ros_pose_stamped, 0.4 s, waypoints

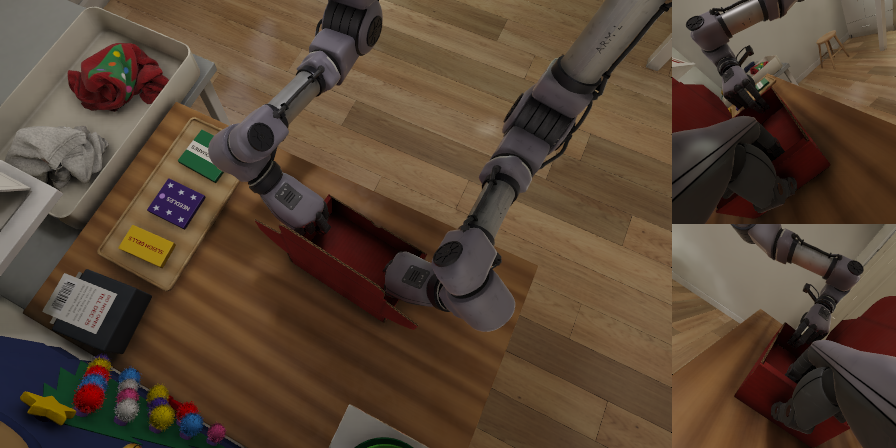R 430 -71 42, 2 23 -97, 6 97 23, 5, tips 15 34 124, 21 54 126, 5 55 125, -12 43 56, -28 40 51. L 439 136 39, 1 -1 -100, 4 100 -1, 4, tips 16 -35 123, 21 -55 125, 5 -55 124, -12 -43 55, -28 -40 51. Base. Camera 657 148 890, -27 -21 -94, -53 85 -3
right_pose: {position: {x: 0.4299, y: -0.0710, z: 0.0422}, orientation: {x: 0.030, y: 0.993, z: 0.114, w: 0.005}}
right_gripper: {position: 0.0052}
right_thumb: {thumb_x: 0.0145, thumb_y: 0.0341, thumb_z: 0.1243}
right_index: {index_x: 0.0210, index_y: 0.0536, index_z: 0.1259}
right_middle: {middle_x: 0.0050, middle_y: 0.0551, middle_z: 0.1252}
right_ring: {ring_x: -0.0118, ring_y: 0.0434, ring_z: 0.0557}
right_little: {little_x: -0.0277, little_y: 0.0401, little_z: 0.0509}
left_pose: {position: {x: 0.4394, y: 0.1357, z: 0.0395}, orientation: {x: 0.022, y: 1.000, z: -0.005, w: 0.005}}
left_gripper: {position: 0.0043}
left_thumb: {thumb_x: 0.0159, thumb_y: -0.0353, thumb_z: 0.1228}
left_index: {index_x: 0.0211, index_y: -0.0546, index_z: 0.1246}
left_middle: {middle_x: 0.0050, middle_y: -0.0546, middle_z: 0.1242}
left_ring: {ring_x: -0.0118, ring_y: -0.0432, ring_z: 0.0550}
left_little: {little_x: -0.0277, little_y: -0.0399, little_z: 0.0514}
base: {forward: 0.0000, left: 0.0000, turn_left: 0.000}

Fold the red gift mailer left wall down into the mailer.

right_pose: {position: {x: 0.4286, y: -0.0709, z: 0.0379}, orientation: {x: 0.030, y: 0.993, z: 0.114, w: 0.003}}
right_gripper: {position: 0.0000}
right_thumb: {thumb_x: 0.0155, thumb_y: 0.0424, thumb_z: 0.1222}
right_index: {index_x: 0.0200, index_y: 0.0439, index_z: 0.1221}
right_middle: {middle_x: 0.0050, middle_y: 0.0513, middle_z: 0.1237}
right_ring: {ring_x: -0.0117, ring_y: 0.0434, ring_z: 0.0557}
right_little: {little_x: -0.0275, little_y: 0.0402, little_z: 0.0509}
left_pose: {position: {x: 0.4373, y: 0.1375, z: 0.0244}, orientation: {x: 0.019, y: 1.000, z: 0.000, w: -0.001}}
left_gripper: {position: 0.0000}
left_thumb: {thumb_x: 0.0157, thumb_y: -0.0422, thumb_z: 0.1211}
left_index: {index_x: 0.0206, index_y: -0.0491, index_z: 0.1233}
left_middle: {middle_x: 0.0050, middle_y: -0.0493, middle_z: 0.1223}
left_ring: {ring_x: -0.0117, ring_y: -0.0429, ring_z: 0.0562}
left_little: {little_x: -0.0277, little_y: -0.0399, little_z: 0.0513}
base: {forward: 0.0000, left: 0.0002, turn_left: 0.000}
